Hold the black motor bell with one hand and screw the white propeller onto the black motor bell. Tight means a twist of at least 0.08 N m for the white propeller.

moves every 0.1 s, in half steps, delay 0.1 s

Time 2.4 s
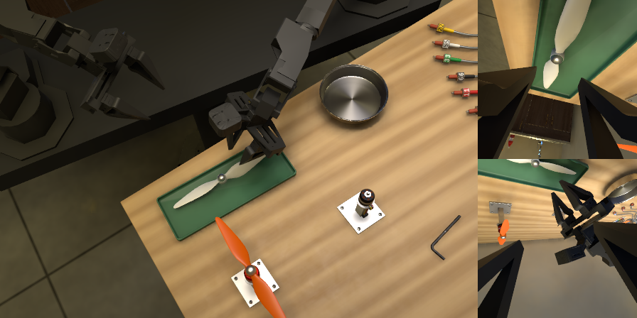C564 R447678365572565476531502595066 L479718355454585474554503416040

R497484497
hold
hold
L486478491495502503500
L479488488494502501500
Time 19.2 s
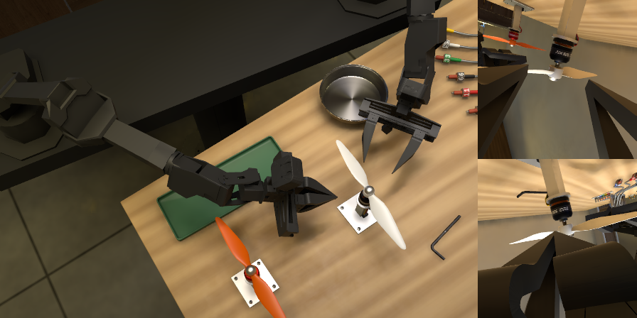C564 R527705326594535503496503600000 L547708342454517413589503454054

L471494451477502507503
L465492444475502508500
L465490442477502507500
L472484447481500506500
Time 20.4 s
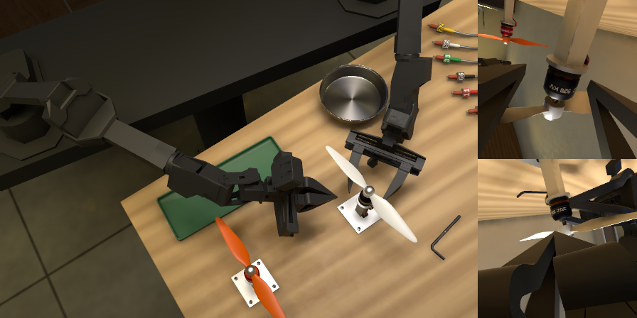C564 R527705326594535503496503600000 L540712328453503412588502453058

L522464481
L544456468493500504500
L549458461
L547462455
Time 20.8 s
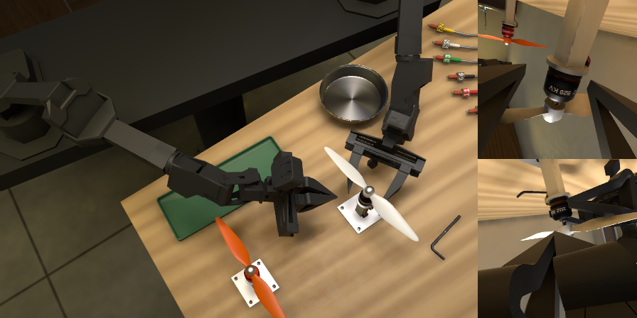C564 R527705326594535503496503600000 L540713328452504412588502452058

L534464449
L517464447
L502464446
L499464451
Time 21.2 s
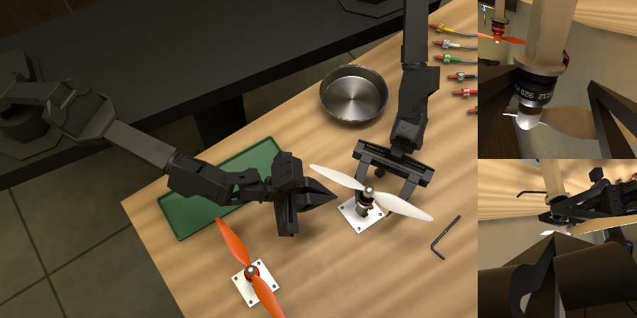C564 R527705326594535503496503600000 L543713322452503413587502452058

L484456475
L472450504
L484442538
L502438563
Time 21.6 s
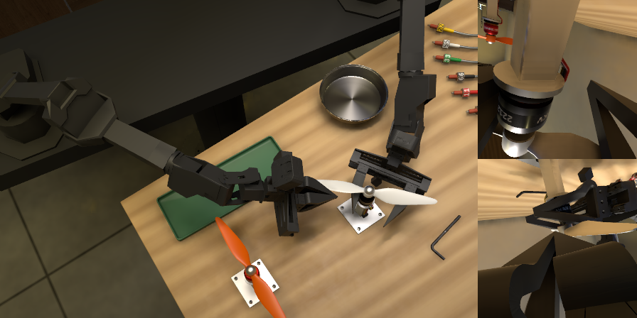C564 R527705326594535503496503600000 L541713318453503412588503453058

L531440546
L556450512
L554464484
L535470472
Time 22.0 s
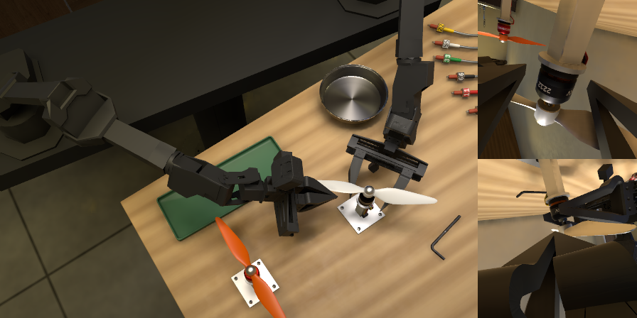C564 R527705326594535503496503600000 L542712325453503412588503453058

L514472460
L510474453
L505474450
L500472453
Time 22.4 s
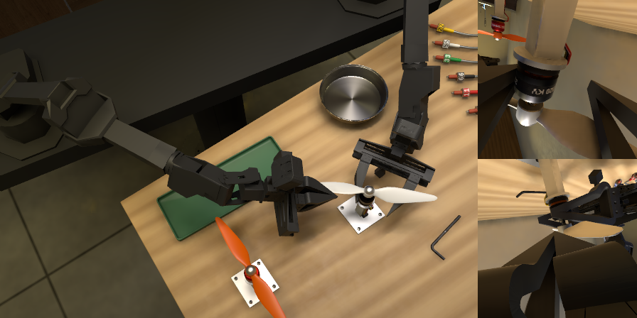C564 R527705326594535503496503600000 L543712322451502413587502452058

L484464475
L471452500
L485444534
L503440559
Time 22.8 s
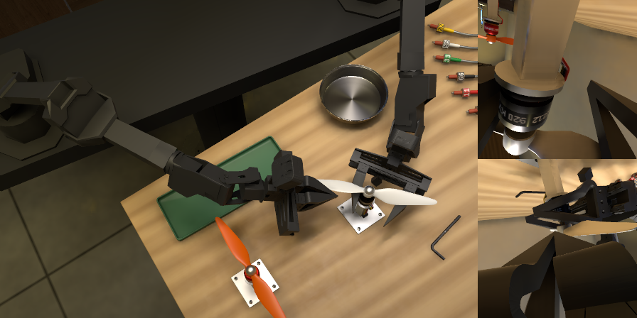C564 R527705327594535503495503600000 L541713318453503412588503453058

L531442546
L556450512
L554462486
L535468474
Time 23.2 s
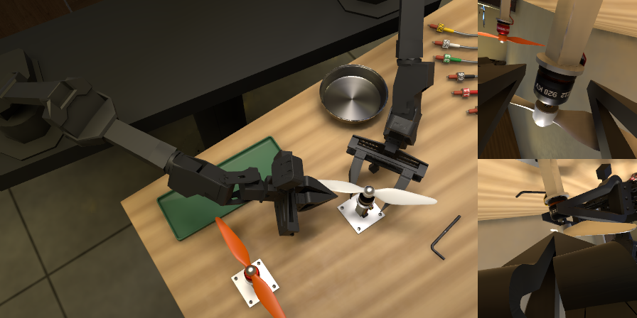C564 R527705327594535503495503600000 L542712325453503412588503453058

L514470460
L510474451
L505474448
L500472453
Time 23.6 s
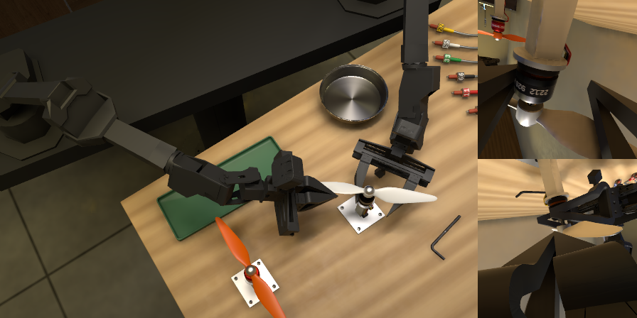C564 R527705327594534503495503600000 L542712322451502413587502451058

L484464475
L471450500
L483442534
L503438561
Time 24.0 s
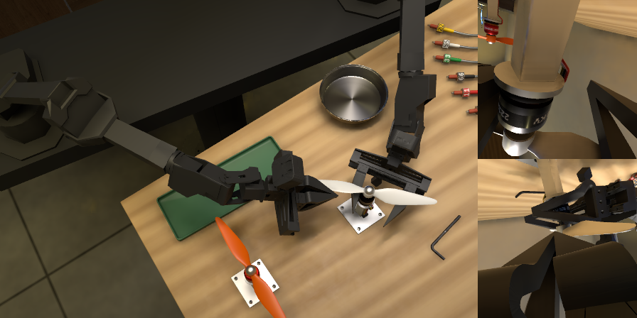C564 R527705327594534503495503600000 L541713318453503412588503454058

L533440548
L558450514
L557462487
L535470474
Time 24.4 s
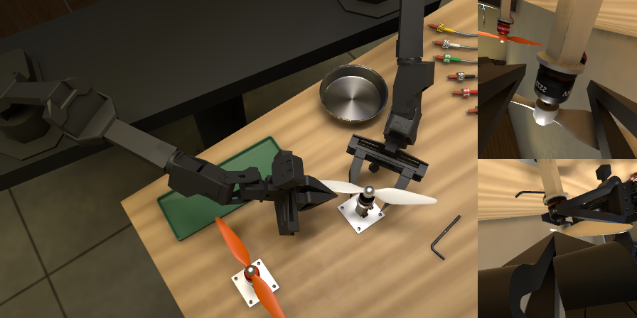C564 R527705327594534503495503600000 L542712325453503412588503453058

L514470462
L510472453
L505472448
L500470453
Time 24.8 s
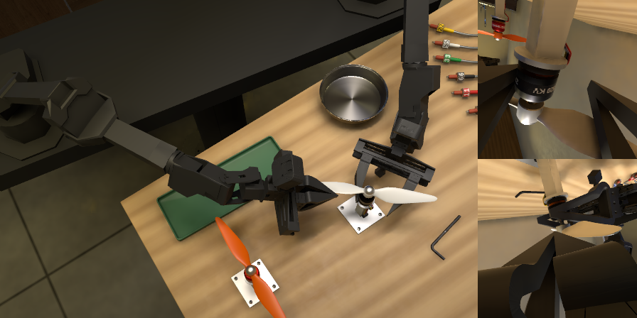C564 R527705327594534503495503600000 L543712322451502413587502451058

L484462475
L471452500
L485442534
L503440559
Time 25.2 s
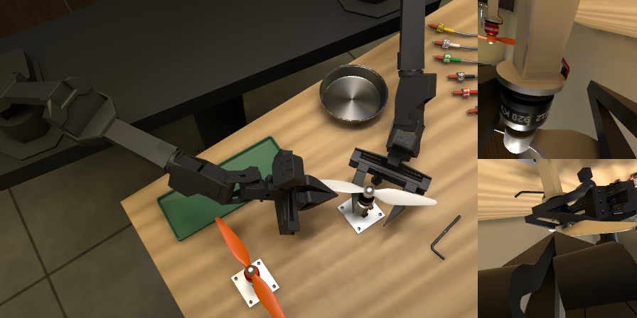C564 R528705327594534504495503600000 L541713318453504412588503453058

L532442544
L556452510
L554464484
L533468474
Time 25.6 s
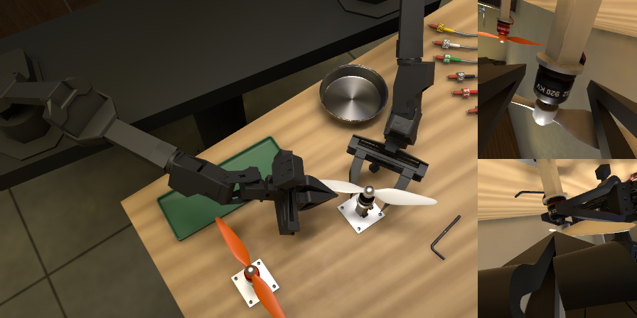C564 R528705327594534503495503600000 L542712325453503412588503453058

L514470462
L510472453
L505472448
L500470453
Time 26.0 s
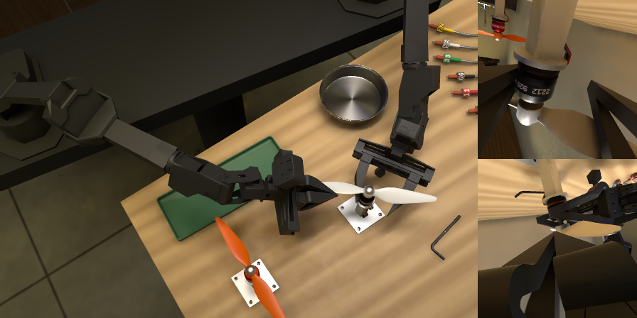C564 R528705327594534504495503600000 L543712322451502413587502452058

L484462475
L472450502
L485442534
L503438561
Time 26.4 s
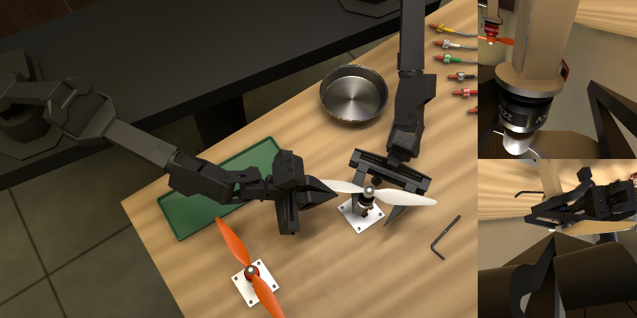C564 R528705327594534504495503600000 L541713318453504412588503453058

L533438546
L556450512
L554462486
L533470474
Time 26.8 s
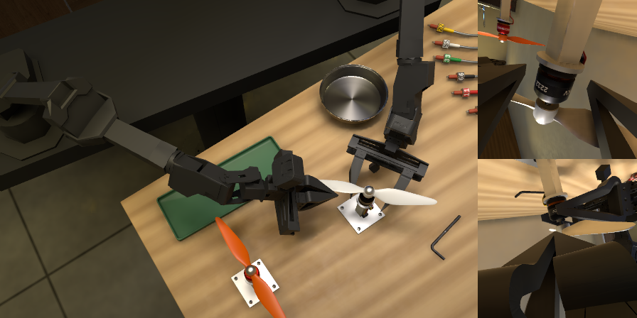C564 R528705327594534504495503600000 L541712325452503412588503453058

L514472460
L510474451
L505474448
L500472453
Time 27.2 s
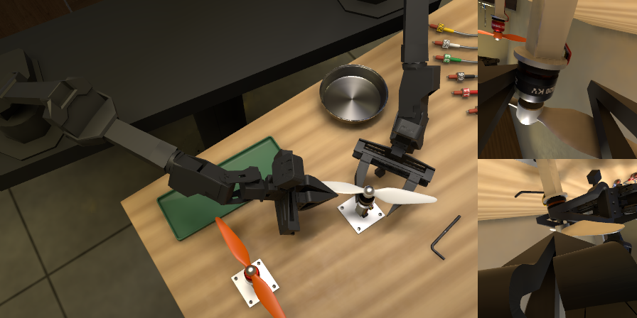C564 R528705327594534504495503600000 L543712322451502413587502451058

L484462475
L473450500
L485440534
L499436562
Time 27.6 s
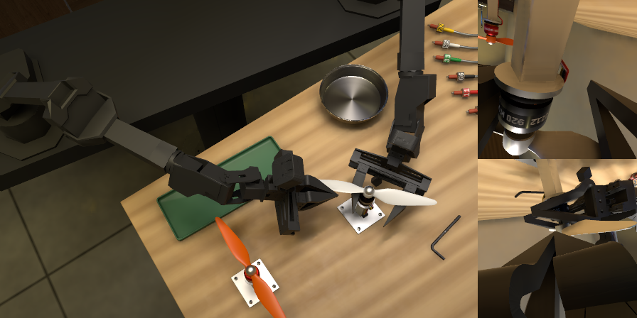C564 R528705327594534504495503600000 L541713318453504412588503453058

L511434557
L518440535
hold
hold
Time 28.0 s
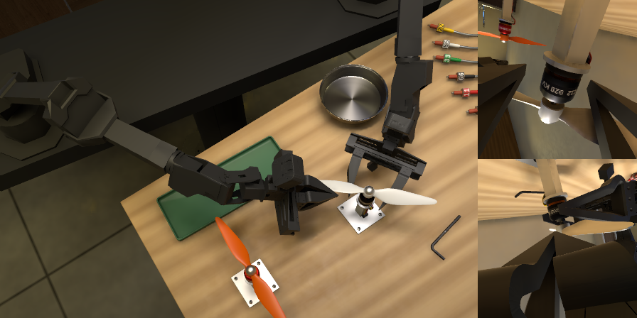C564 R528705327594534504495503600000 L540711326453504412588503453058

L526454490
L542460478
L545466470
L533476464
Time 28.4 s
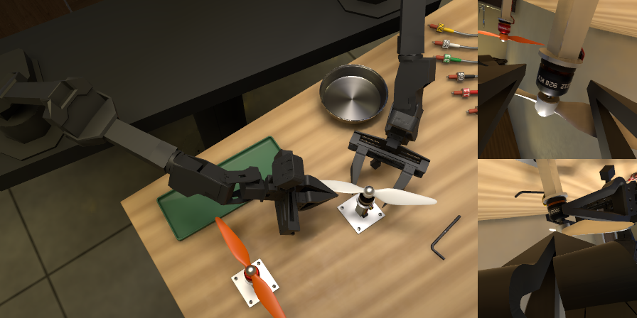C564 R528705327594534504495503600000 L542711327453504412588503453058

L514484460492498502500
L510482453
L505480450
L500476453
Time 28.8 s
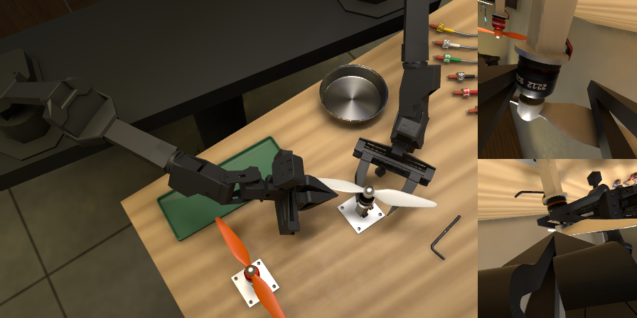C564 R528705327594534504495503600000 L543711322451501413587502451058

L484464473
L473452500
L485442534
L503438559
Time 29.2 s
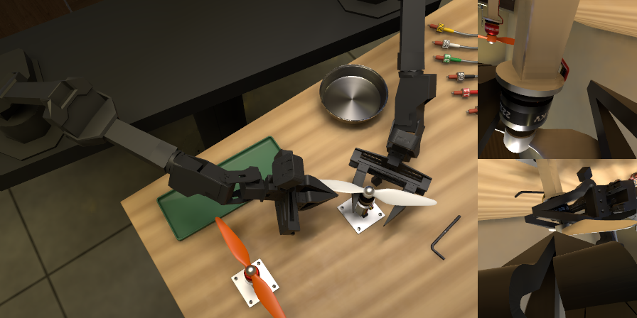C564 R528705327594534504495503600000 L541713318453503412588503453058

L531440546
L556450512
L554464486
L535470474
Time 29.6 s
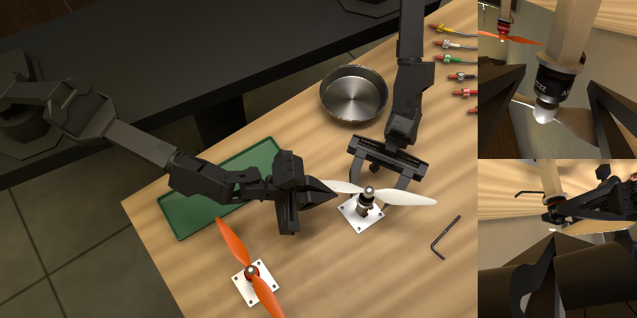C564 R528705327594534504495503600000 L542712325452503412588503453058

L514470460
L510472451
L505472448
L500470453
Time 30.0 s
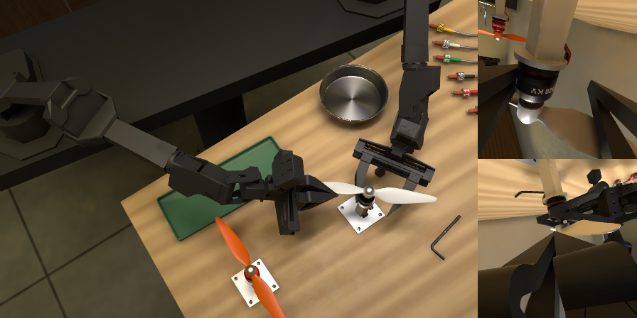C564 R528705327594534504495503600000 L543712322451502413587503451059

L487462476
L474450502
L485442536
L504438563
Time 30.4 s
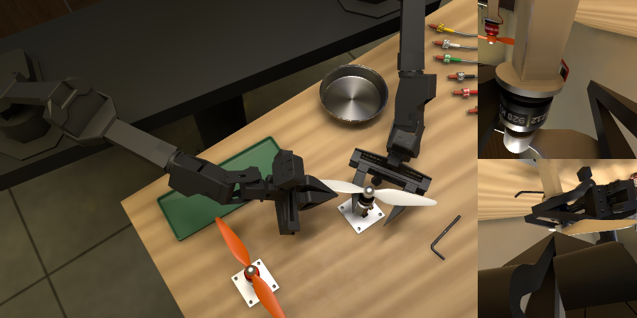C564 R528705327594534504495503600000 L541713318453503412588503453058

L533440548
L556450514
L554464486
L533470472
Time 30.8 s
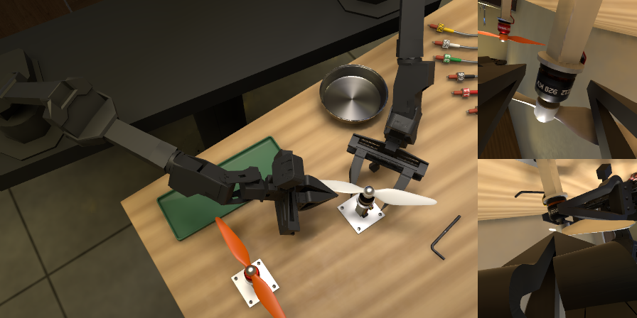C564 R528705327594534504495503600000 L542712325452503412588503453058

L514472460
L510474451
L505474448
L499472451
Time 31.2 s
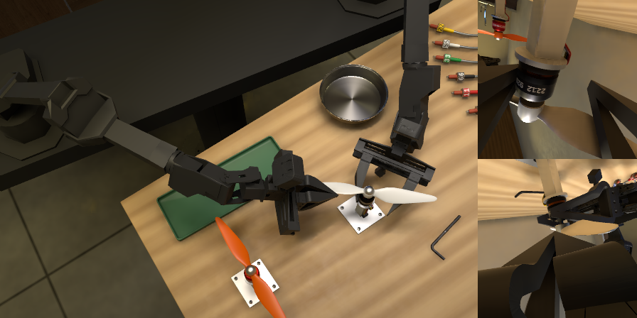C564 R528705327594534504495503600000 L543712323451502413587502451058

L484464475
L471450500
L485440536
L503436561
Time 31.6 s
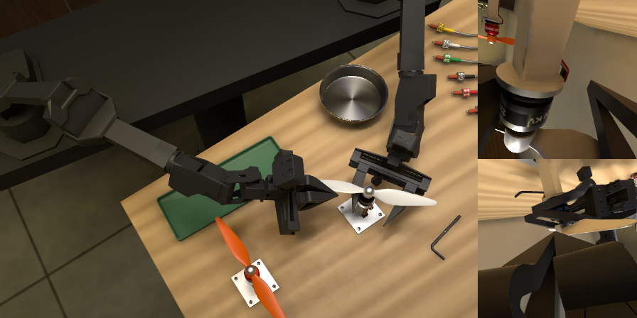C564 R528705327594534504495503600000 L541713318453503412588503453058

L531440546
L556450512
L554464486
L535470474
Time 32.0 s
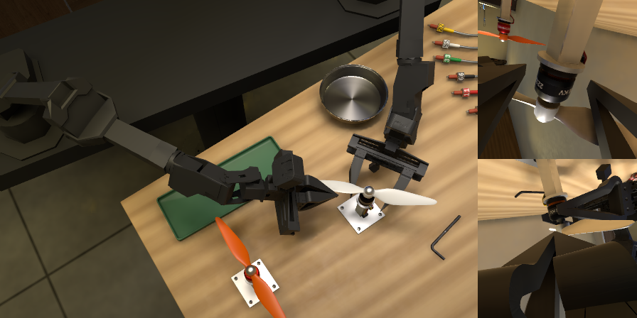C564 R528705327594534504495503600000 L542712325452503412588503453058

L514472460
L508474451
L503474448
L500472453
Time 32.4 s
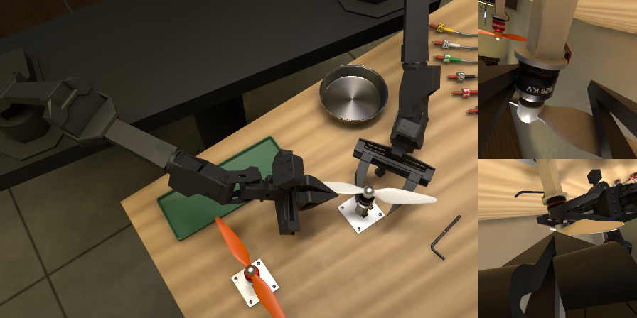C564 R528705327594534504495503600000 L543712322451502413587502451058

L484462475
L472450502
L485440534
L501438561
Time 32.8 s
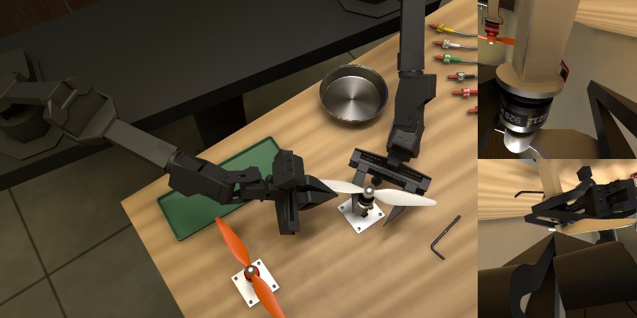C564 R528705327594534504495503600000 L541713318453503412588503453058

L527440547
L552450513
L554462486
L535468474
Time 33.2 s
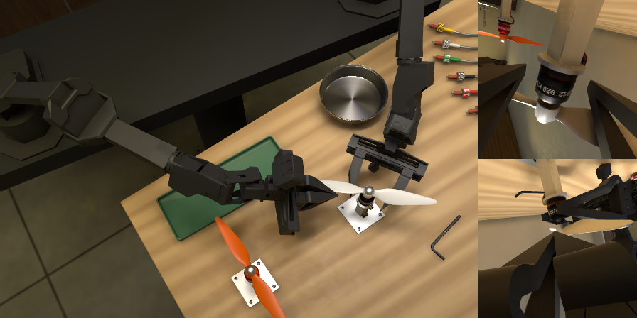C564 R528705327594534504495503600000 L542712325452503412588503453058

L514470460
L510472451
L505472448
L500470453
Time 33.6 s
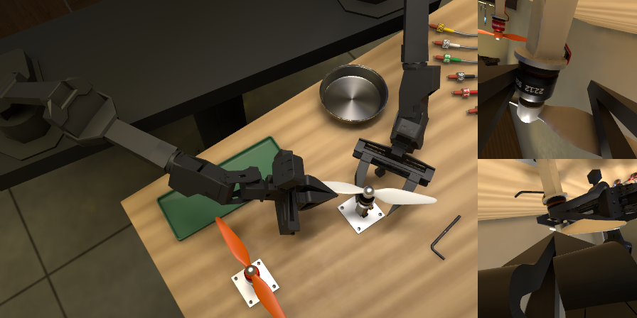C564 R528705327594534504495503600000 L543712322451502413587503451058

L486460472
L473448498
L487438532
L505436558
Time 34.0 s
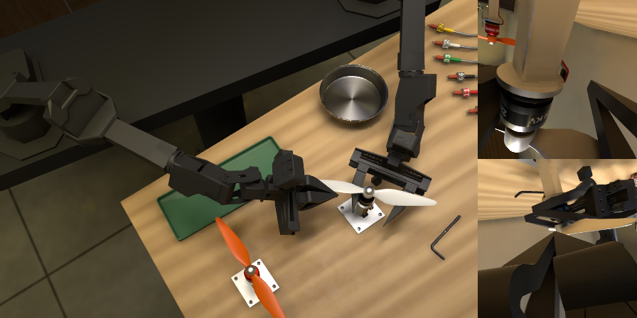C564 R528705327594534504495503600000 L541713318453503412588503453058

L527440547
L552452515
L552464486
L535470474
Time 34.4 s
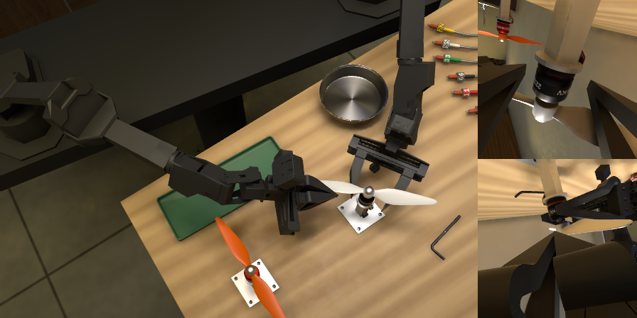C564 R528705327594534504495503600000 L542712325452503412588503453058

L516472462
L512472452
L507472447
L502470452
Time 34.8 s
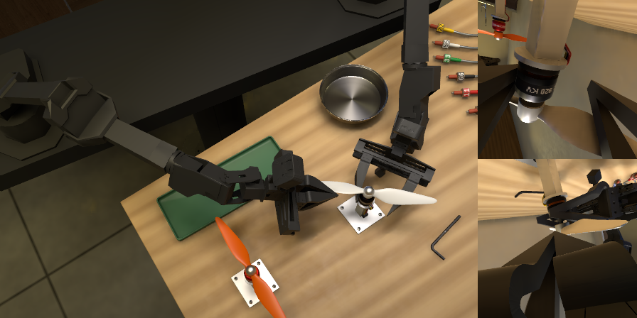C564 R528705327594534504495503600000 L543712322451502413587503451058

L486462472
L473448500
L485440534
L499436562
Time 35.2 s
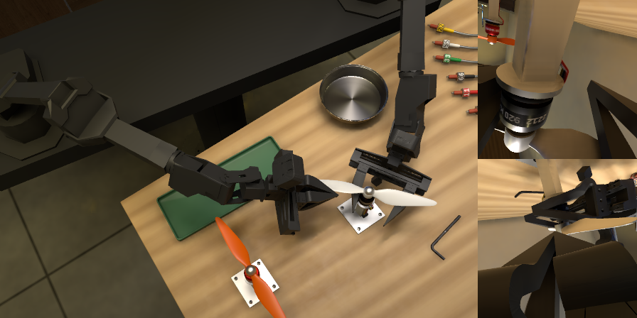C564 R528705327594534504495503600000 L541713318453503412588503453058

L505436558
L514440536
hold
hold
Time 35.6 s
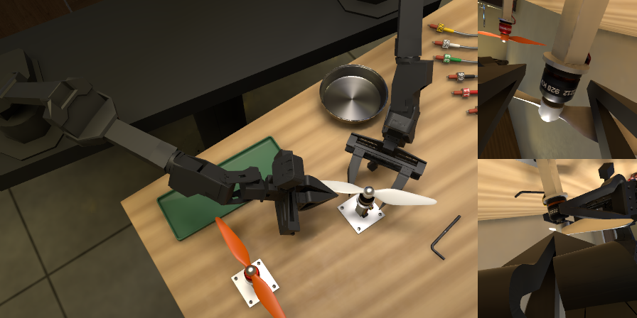C564 R528705327594534504495503600000 L540712326453503412588503453058

L526456488
L540460477
L542466468
L533478464
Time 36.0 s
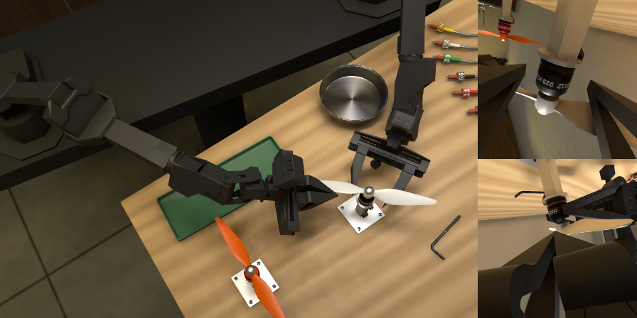C564 R528705327594534504495503600000 L542711326453503412588503453058

L513484458
L510482453
L505480450
L500474453
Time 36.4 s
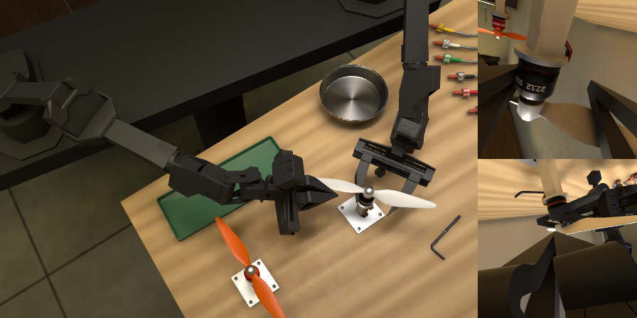C564 R528705327594534504495503600000 L543711322451501413587502451058

L484462473
L471448500
L485440534
L501436561
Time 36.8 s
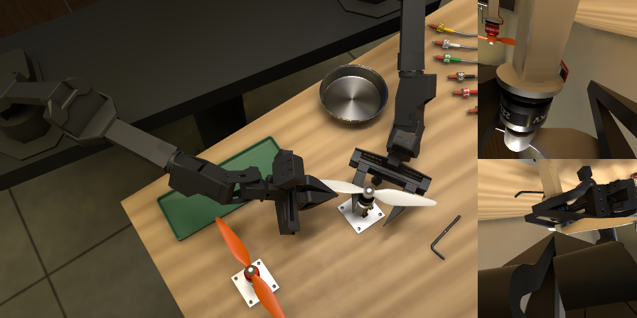C564 R528705327594534504495503600000 L541713318453503412588503453058

L525440548
L550450514
L554462486
L535470474
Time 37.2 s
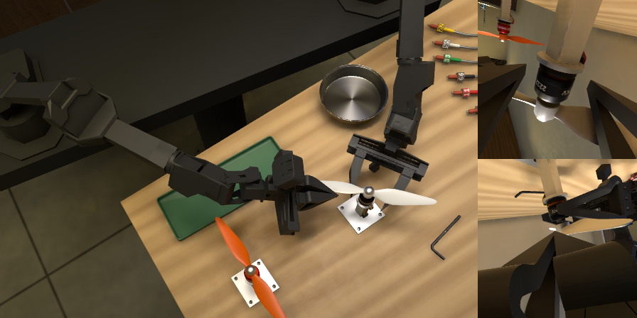C564 R528705327594534504495503600000 L542712325452503412588503452058

L514470462
L510472453
L505472448
L499470451
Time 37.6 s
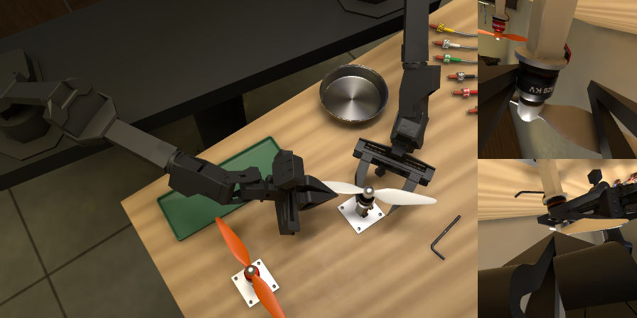C564 R528705327594534504495503600000 L543712322451502413587503451058

L484460473
L471446498
L485438534
L501434559
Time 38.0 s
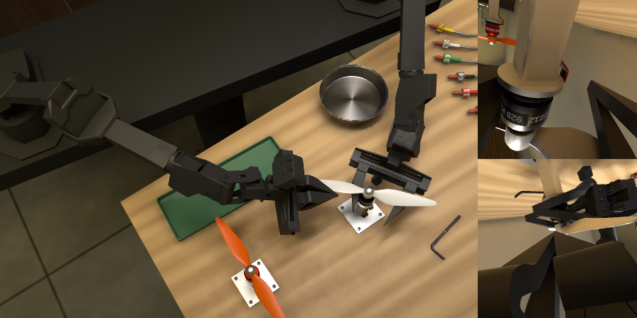C564 R528705327594534504495503600000 L541713318453503412588503453058

L525440548
L550452514
L552466484
L535472474
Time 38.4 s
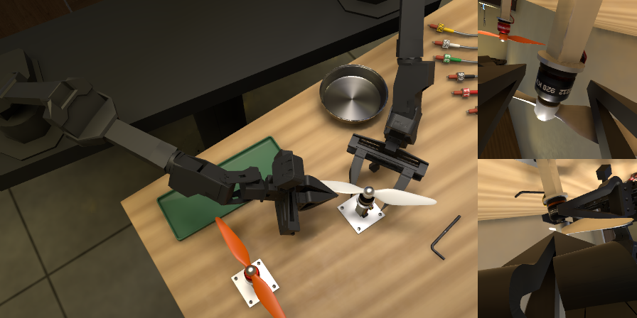C564 R528705327594534504495503600000 L542712325452503412588503452058

L514472460
L510474451
L505472448
L500470453
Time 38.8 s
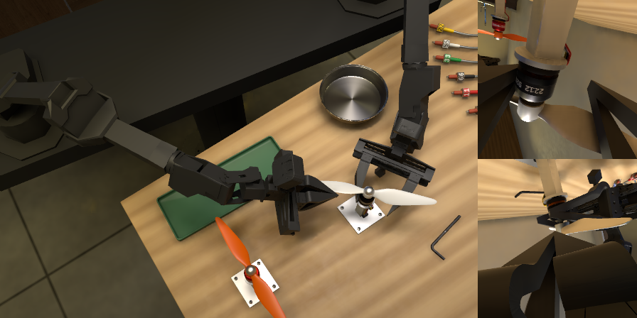C564 R528705327594534504495503600000 L543712322451502413587503451059

L484460473
L471446498
L485438532
L502436557
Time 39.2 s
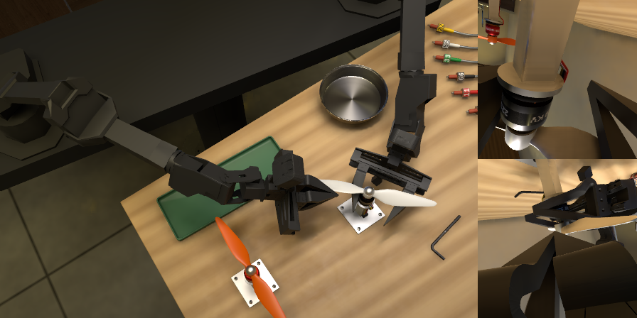C564 R528705327594534504495503600000 L541713319452503412588503452058

L524440546
L550452514
L552464486
L535470474
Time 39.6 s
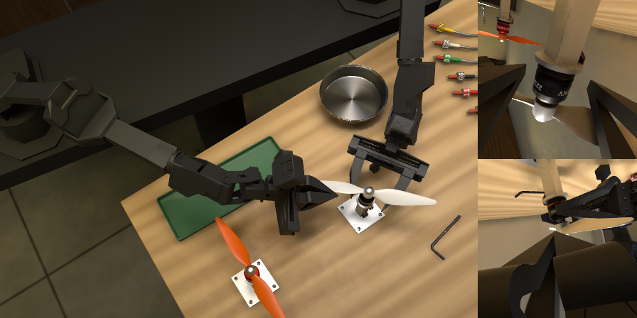C564 R528705327594534504495503600000 L542712325452503412588503452058

L516472462
L512474452
L505474450
L500472453
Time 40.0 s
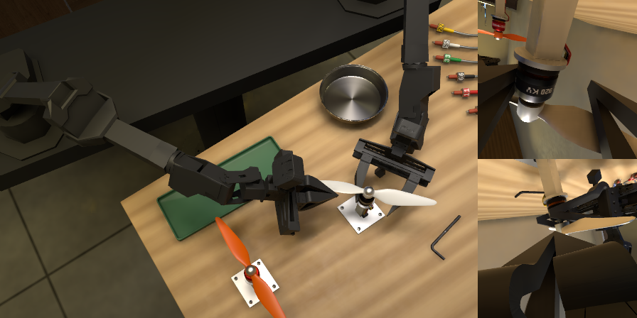C564 R528705327594534504495503600000 L543712322451502413587503451058

L484460473
L471446500
L483438534
L501436559
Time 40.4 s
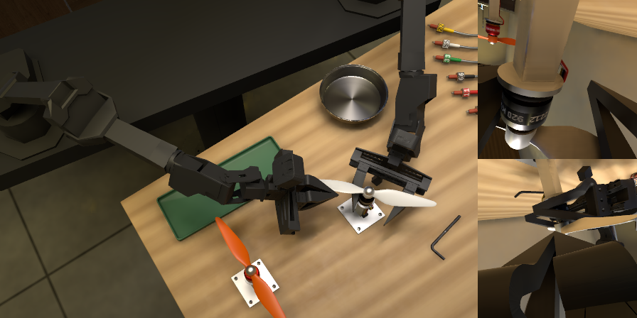C564 R528705327594534504495503600000 L541713319453503412588503453058

L521440549
L548450514
L550464485
L535470472
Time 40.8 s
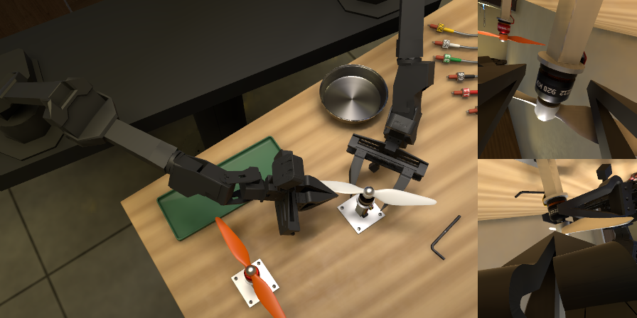C564 R528705327594534504495503600000 L542712325452503412588503452058

L512472461
L508472453
L503472450
L498470453
